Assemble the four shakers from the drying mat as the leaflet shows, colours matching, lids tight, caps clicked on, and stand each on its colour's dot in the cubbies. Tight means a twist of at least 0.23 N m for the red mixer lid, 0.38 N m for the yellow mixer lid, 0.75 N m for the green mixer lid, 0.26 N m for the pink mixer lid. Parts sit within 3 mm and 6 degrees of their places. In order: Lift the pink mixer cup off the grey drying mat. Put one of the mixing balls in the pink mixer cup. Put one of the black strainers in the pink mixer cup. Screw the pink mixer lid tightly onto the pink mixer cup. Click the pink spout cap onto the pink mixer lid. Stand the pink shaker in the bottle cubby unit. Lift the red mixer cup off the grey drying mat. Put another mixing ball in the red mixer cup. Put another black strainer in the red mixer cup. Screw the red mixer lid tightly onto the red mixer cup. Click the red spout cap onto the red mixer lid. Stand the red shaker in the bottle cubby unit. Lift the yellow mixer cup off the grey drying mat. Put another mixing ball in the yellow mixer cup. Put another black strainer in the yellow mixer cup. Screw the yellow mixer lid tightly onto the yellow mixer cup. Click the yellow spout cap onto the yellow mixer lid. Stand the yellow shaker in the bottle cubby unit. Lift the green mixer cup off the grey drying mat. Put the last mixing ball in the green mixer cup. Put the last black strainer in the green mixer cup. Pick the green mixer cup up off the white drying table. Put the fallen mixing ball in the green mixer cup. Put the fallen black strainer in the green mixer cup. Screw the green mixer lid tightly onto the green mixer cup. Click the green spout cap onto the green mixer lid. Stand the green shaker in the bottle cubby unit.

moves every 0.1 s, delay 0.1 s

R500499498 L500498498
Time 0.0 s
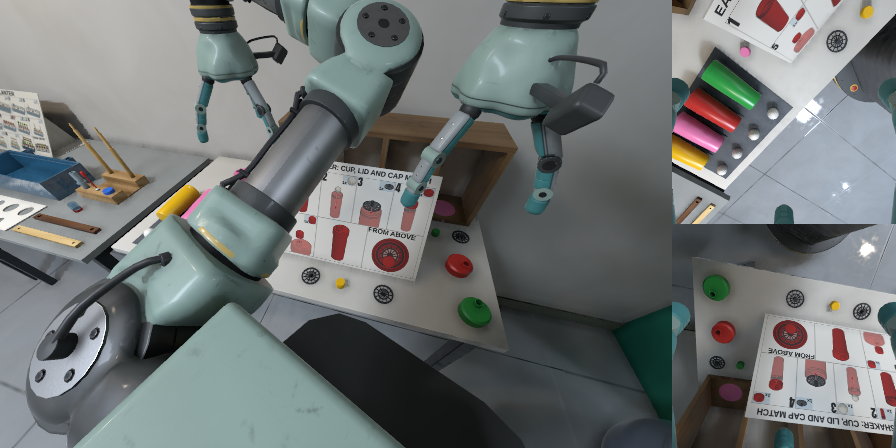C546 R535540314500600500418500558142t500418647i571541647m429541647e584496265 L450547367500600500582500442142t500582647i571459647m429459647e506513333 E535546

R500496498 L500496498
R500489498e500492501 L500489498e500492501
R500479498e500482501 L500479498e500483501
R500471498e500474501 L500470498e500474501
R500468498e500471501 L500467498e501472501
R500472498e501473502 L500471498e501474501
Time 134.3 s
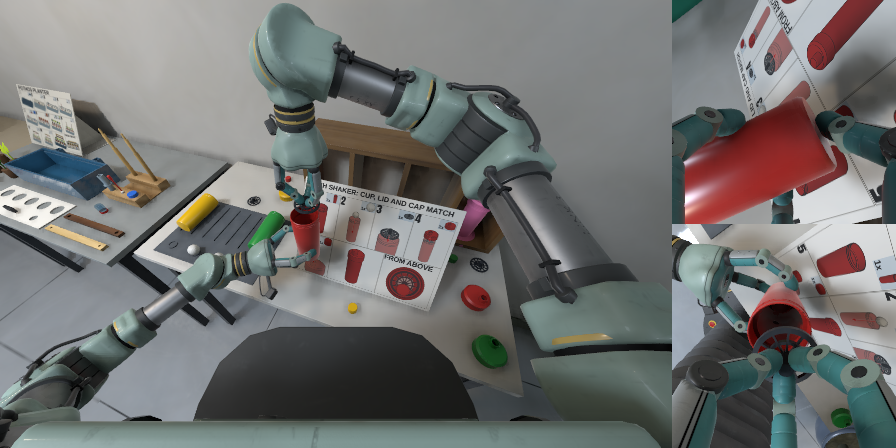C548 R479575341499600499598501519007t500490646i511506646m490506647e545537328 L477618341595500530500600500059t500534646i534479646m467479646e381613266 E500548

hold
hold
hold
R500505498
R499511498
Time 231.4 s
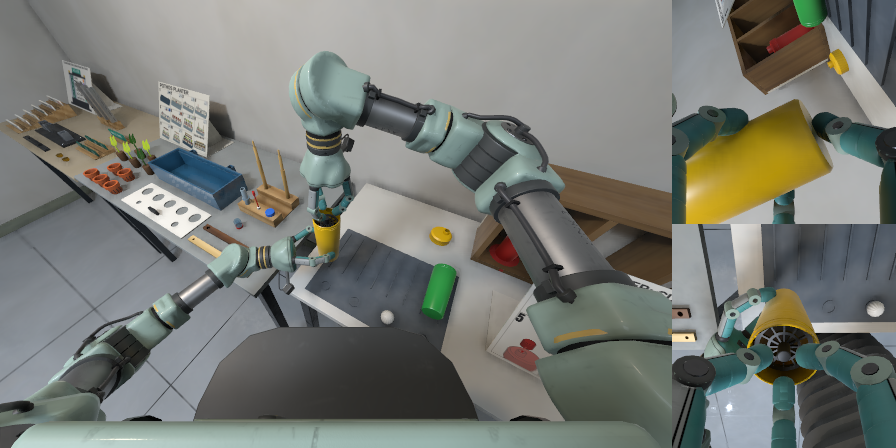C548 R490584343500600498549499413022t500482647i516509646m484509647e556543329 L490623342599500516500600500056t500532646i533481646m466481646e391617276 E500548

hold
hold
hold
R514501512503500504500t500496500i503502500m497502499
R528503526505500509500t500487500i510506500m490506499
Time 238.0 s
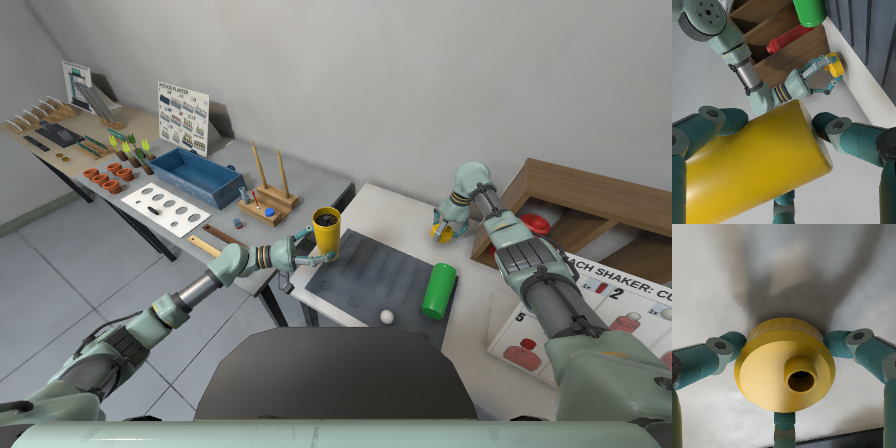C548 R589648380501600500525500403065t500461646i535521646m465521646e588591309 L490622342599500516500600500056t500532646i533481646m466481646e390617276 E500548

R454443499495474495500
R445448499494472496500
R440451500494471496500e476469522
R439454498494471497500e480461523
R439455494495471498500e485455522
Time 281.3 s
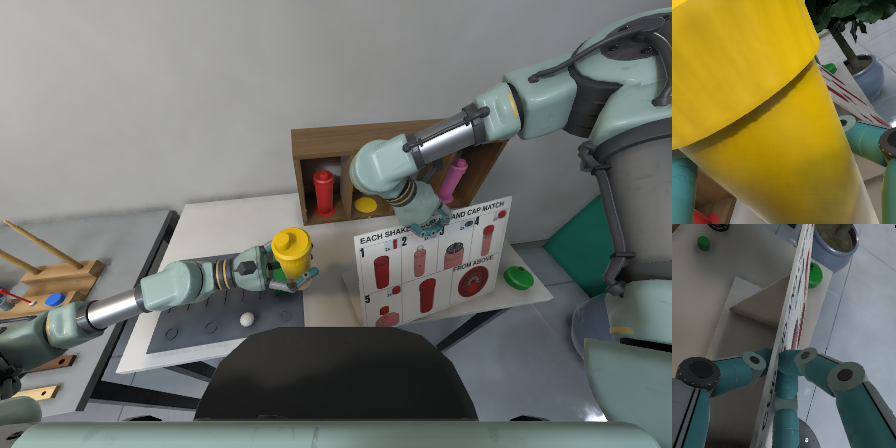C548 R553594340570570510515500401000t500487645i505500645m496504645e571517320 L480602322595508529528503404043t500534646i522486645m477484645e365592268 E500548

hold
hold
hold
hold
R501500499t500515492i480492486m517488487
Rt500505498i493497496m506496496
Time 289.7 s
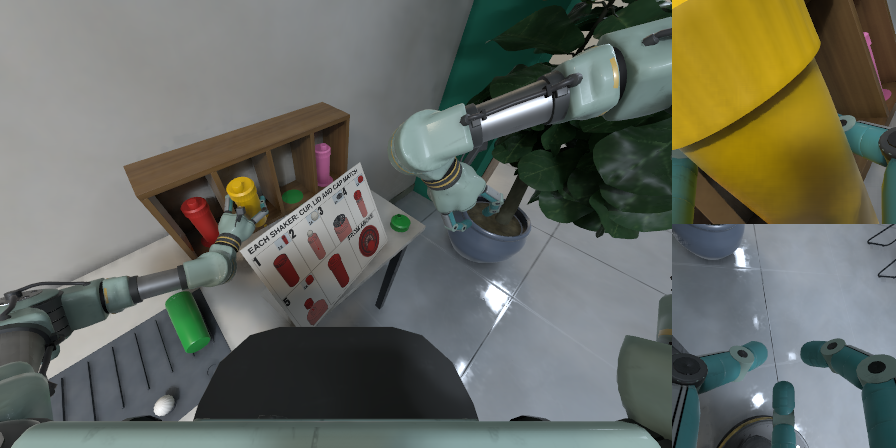C548 R567582336570571511515501401030t500477646i520511647m480511647e586508310 L430615383510496599599497490043t500534646i522486645m477484645e373592283 E500548

L496527516495486500500e527516519
L494523519495484500500
L492518522495483500500
L489513525496483499500
L486508527497483499500
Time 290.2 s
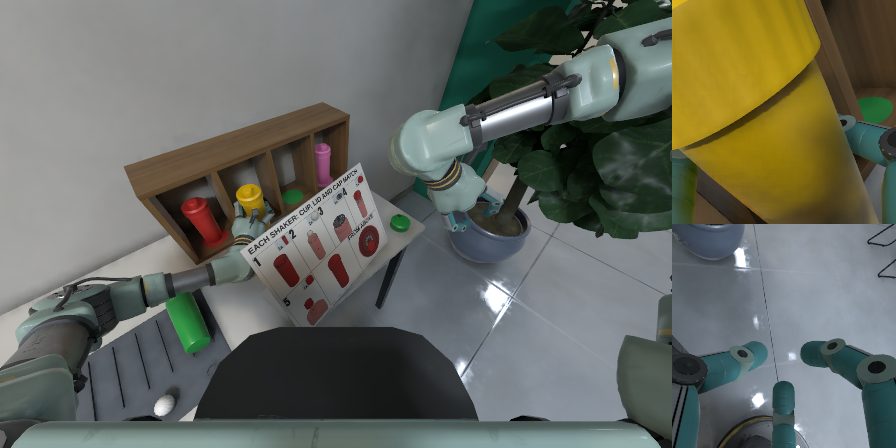C548 R567582336570571511515501401030t500477647i520511647m480511647e586508310 L427628391488504599599497512043t500534646i522486645m477484645e385600291 E500548

L484505528498484499500
L483504527498484500500
L483506527498483500500
L483508525499483500500
L486510521499484499500
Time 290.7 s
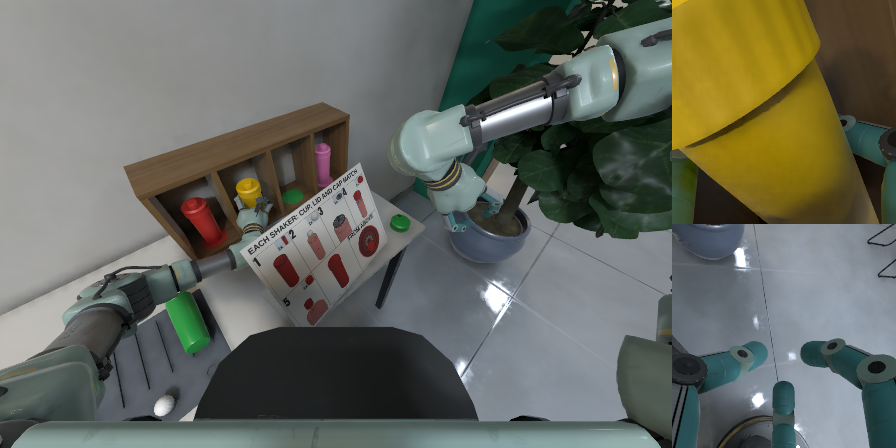C548 R567582336570571511515501401030t500477647i520511647m480511647e586508310 L421631401469506595595497532043t500534646i522486645m477484645e394602297 E500548

L489510516499487499500
L494507509
hold
L498500500500498500500
hold
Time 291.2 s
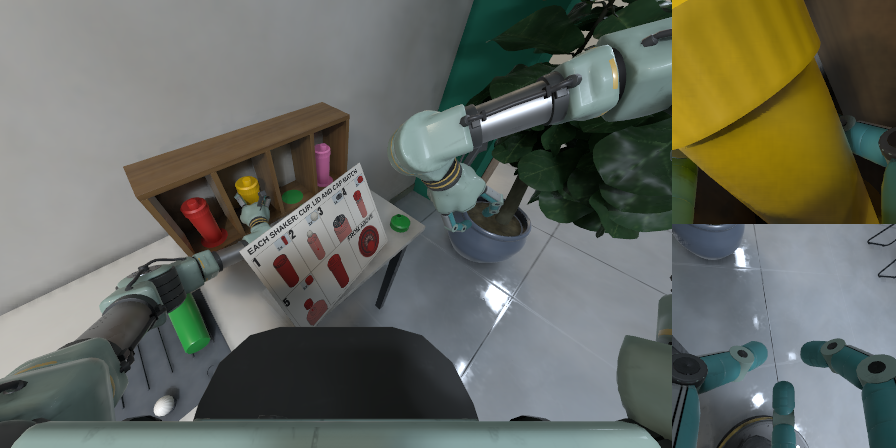C548 R567582336570571511515501401030t500477646i520511647m480511647e585508310 L416635408454508588589497546043t500534646i522486645m477484645e404604302 E500548

hold
hold
L497499503
L493501507500500499500
L491502508
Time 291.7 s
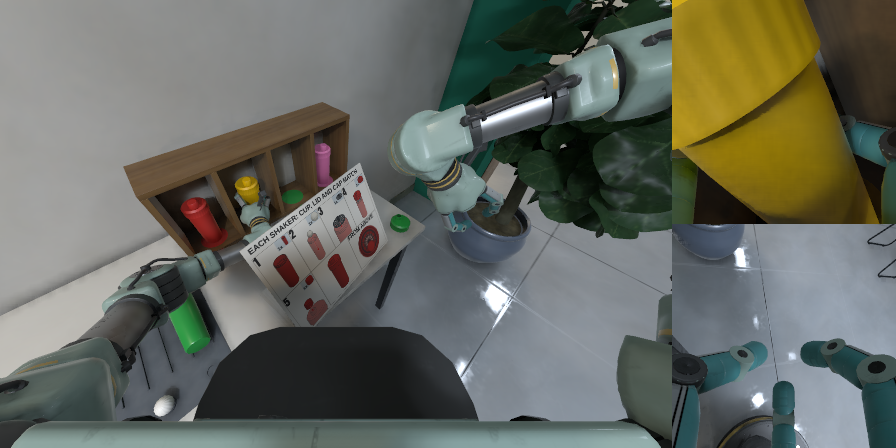C548 R567582336570571511515501401030t500477647i520511647m480511647e586508310 L415635408453507588588497547043t500534646i522486645m477484645e405604303 E500548

L492503506
L496503503
L498503501
hold
hold
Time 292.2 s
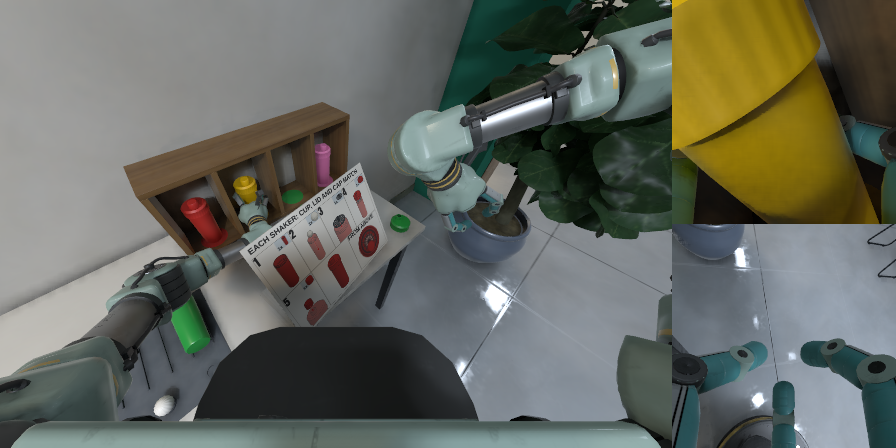C548 R567582336570571511515501401030t500477647i520511647m480511647e586508310 L413637411453508588588496547043t500534646i523486645m477484645e406604304 E500548

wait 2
Lt500491498i500504500m501504500
Lt500497499i500501500m500502500
Lt500501500i501500500m499500500
Lt500502500i502499500m498500500
Lt500502500i503499500m496499500
Lt500503500i504498500m495499500
Lt500512500i515492501m484494501
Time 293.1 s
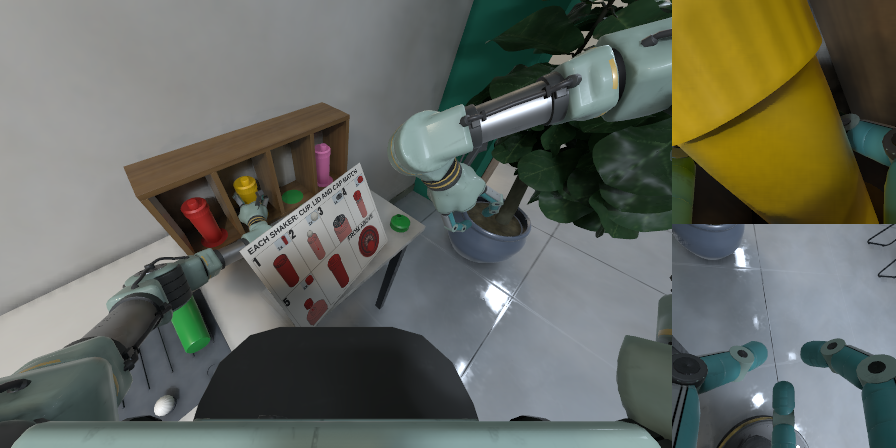C548 R567582336570571511515501401030t500477647i520511647m480511647e586508310 L413638411453508588588496547050t500538646i525484645m475482645e406604304 E500548

Lt500523499i521489501m478490501
Lt500518500i520489501m480491501
Lt500508500
Li506497500
hold
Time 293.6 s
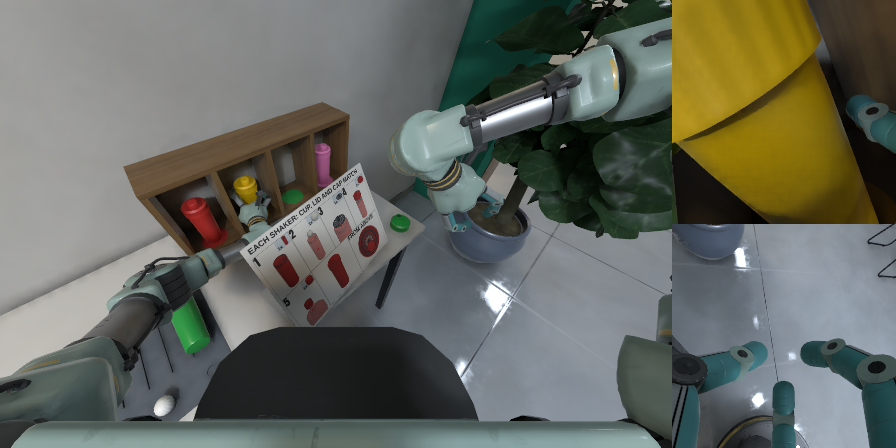C548 R567582336570571511515501401030t500477647i520511647m480511647e586508310 L413638411453508588588496547096t500559646i547472647m453472646e406604304 E500548

R501498499 L500498498t500499500
R504496500 L500498493498498499500m499500500e498497502
R509493500 L501497488495496497500
R514489501 L504496482491493495500
R518486501 L508495479489492493500
R522483502 L512494476488491493500
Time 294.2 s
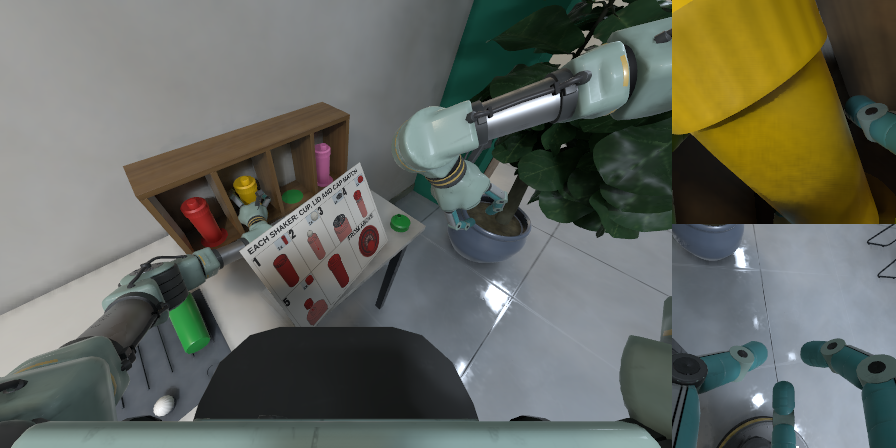C548 R569580336570571511515501401030t500477647i520511647m480511647e588508309 L413637408451513586586496550098t500557646i549472647m451472646e405603303 E500548

R525481503 L516494474488493492500
R527480503 L519493473488497493500
R527479504 L520493473489503493500
R526480503 L517492476492509495500
R525480503 L513492479494514497500e473492488
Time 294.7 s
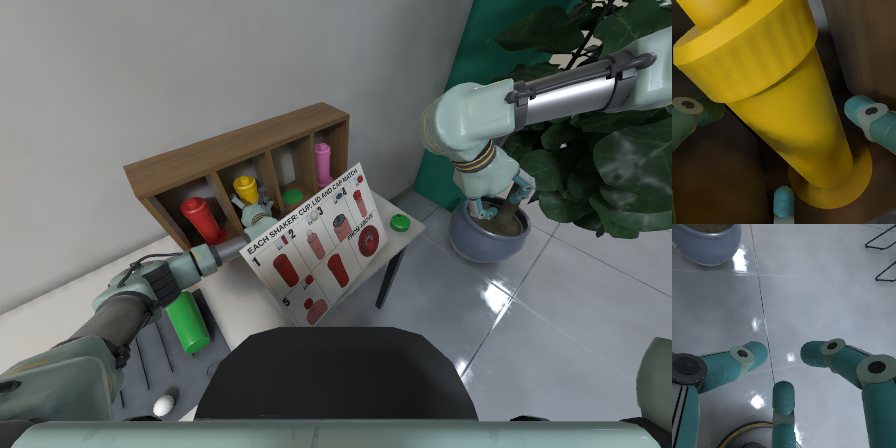C548 R579573338570571511515501401030t500477647i520511647m480511647e598505301 L419636397448533579583496556098t500558646i549472647m451472646e399601302 E500548

R523482503 L511491481497517498500e470491485
R520483502 L510490483498519499500
R517486502 L509489484500520500500
R514488501 L509489484502520501500
R510492501 L509488483504520501500
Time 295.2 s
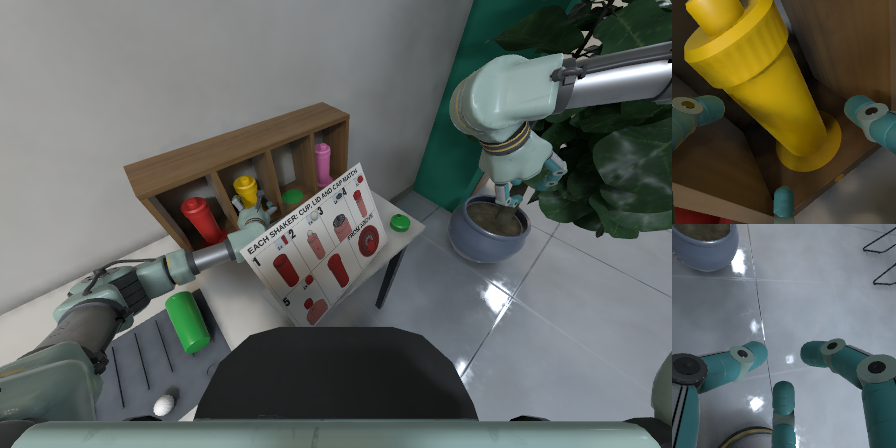C548 R588567340570571511515501401030t500477647i520511647m480511647e604505296 L424633391468537587594497535098t500557646i549472647m451472646e387597296 E500548

L509488482505519501500
L510488481505519501500
L511487479506519500500
L513486474507521500500
L513483469509522500500
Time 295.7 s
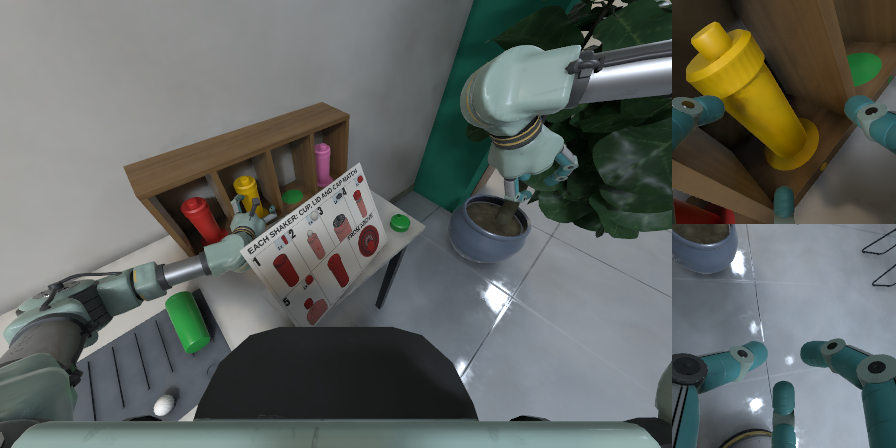C548 R590565340570571511515501401030t500477647i520511647m480511647e605505295 L429628384492531595599496510098t500557646i549472647m451472646e377595287 E500548

L513475461511523500500
L512468455512522499500
R500498498 L509464455512519498500
L507466460510515498500
L504476473507510499500
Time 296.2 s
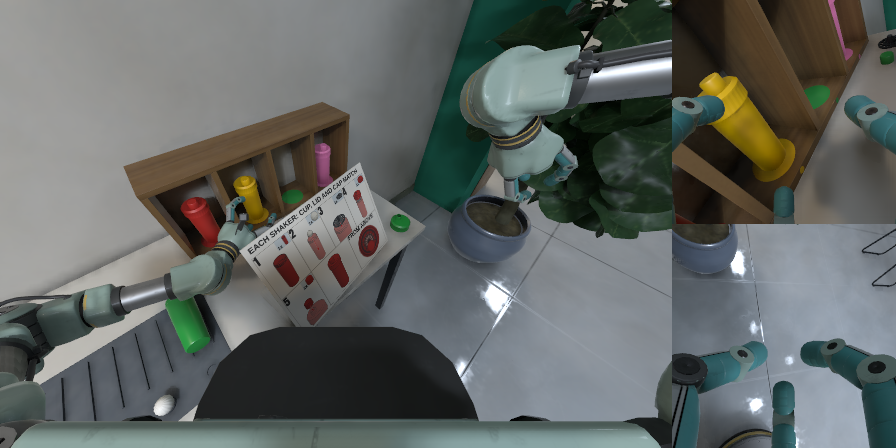C548 R590565340570571511515501401030t500477647i520511647m480511647e605505295 L434619371518518597598496483098t500557646i549472647m451472646e367590275 E500548

L503486485504505499500
hold
hold
hold
L500499499
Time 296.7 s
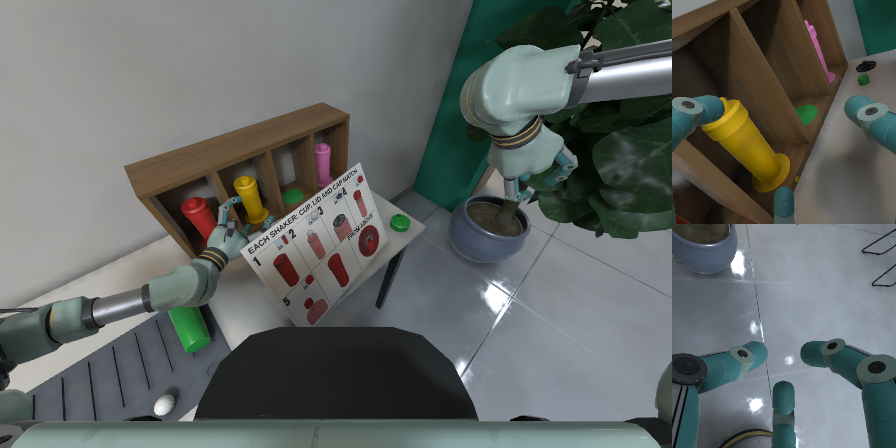C548 R590565340570571511515501401030t500477647i520511647m480511647e605505295 L435613364526512596597496474098t500557646i549472647m451472646e363587270 E500548

R500499498
hold
R499499498
hold
hold
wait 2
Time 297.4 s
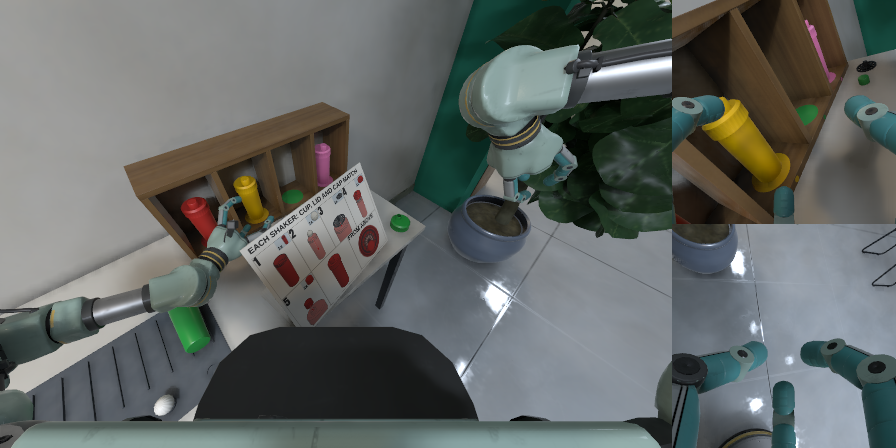C548 R589565340570571511515501401030t500477647i520511647m480511647e605505295 L435613364526512596597496474098t500557646i549472647m451472646e363587270 E500548

B500500505
B500499513
B500498523
B501497533
B501496543
B501496552
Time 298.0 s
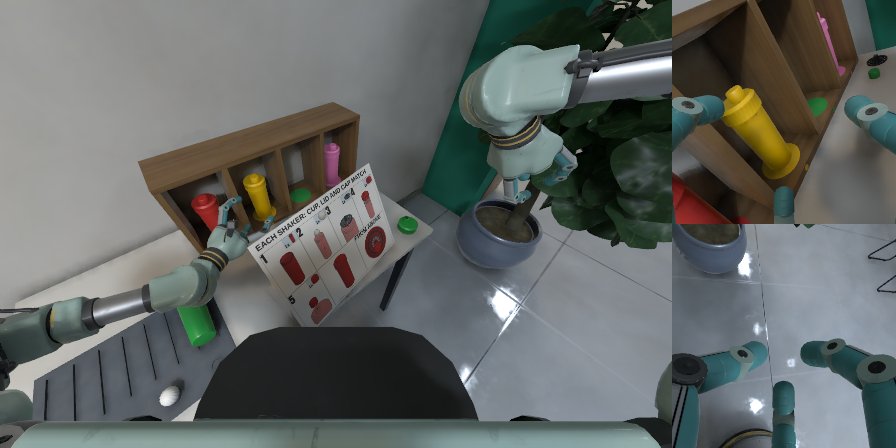C548 R589565340570571511515501401030t500477646i520511647m480511647e604505297 L435613364526512596597496474098t500557646i549472647m451472646e363587268 E500548

B501495560
B501495567
B501494574
B501493579
B501493584
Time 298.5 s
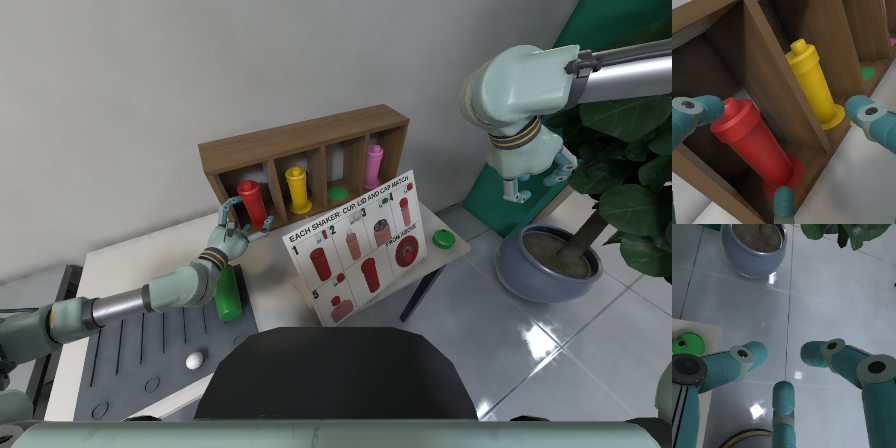C548 R589565340570571511515501401030t500477647i520511647m480511647e605505295 L435613364526512596597496474098t500557646i549472647m451472646e363587270 E500548

B501493587
B502493589
B502492590
B502492590
B501493588
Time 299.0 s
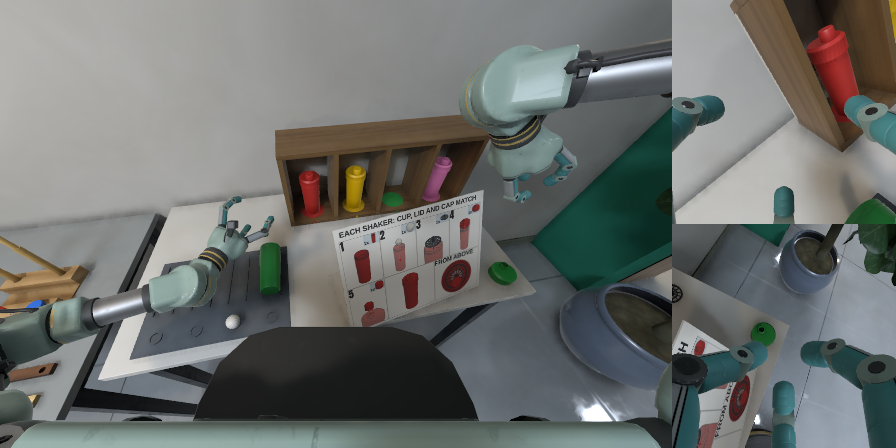C548 R589565340570571511515501401030t500477647i520511647m480511647e603505298 L435613364526512596597496474098t500557646i549472647m451472646e363587266 E500548

B502493585
B501493581
B501493577
B501495571
B502495564
